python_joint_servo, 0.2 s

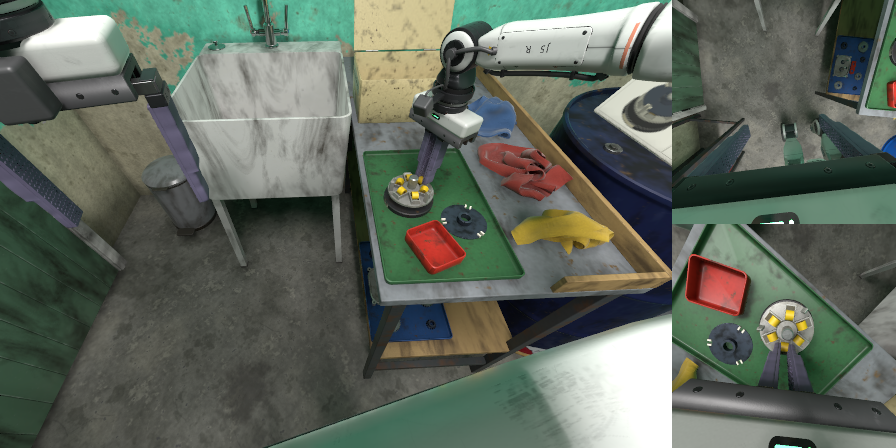R joints 106 44 -123 73 -72 73 96, 551 -350 66, 0 0 -100, 96 29 0, 13. L joints 116 35 -92 101 -67 98 -112, 419 135 259, 0 0 -100, 0 -100 0, 128. Torso joints 327. Camera 143 -21 490, 60 -18 -78, -28 -96 0
right.servo_j([1.850, 0.776, -2.145, 1.281, -1.257, 1.274, 1.680])
right.gripper.move(0.013)
left.servo_j([2.017, 0.609, -1.601, 1.767, -1.164, 1.717, -1.959])
left.gripper.move(0.128)
torso.move(0.327)

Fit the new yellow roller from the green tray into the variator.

right.servo_j([1.844, 0.773, -2.145, 1.278, -1.259, 1.270, 1.680])
right.gripper.move(0.000)
